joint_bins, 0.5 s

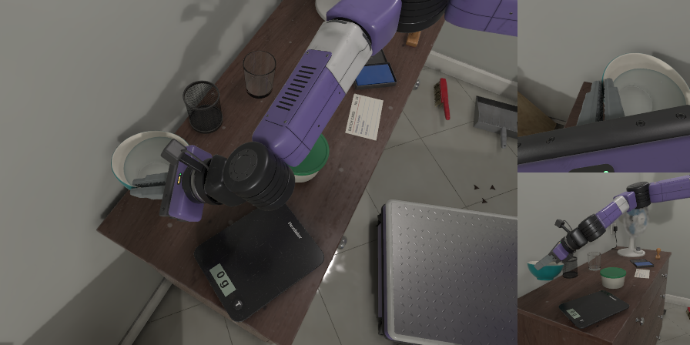R joints 24 83 -108 86 -155 63 84, 1056 134 149, 82 -7 -57, 2 -99 16, 6. Torso joints 408. Camera 818 355 714, 6 -45 -89, -99 -15 1

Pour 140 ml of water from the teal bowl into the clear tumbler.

124 119 124 120 120 126 131 0 128
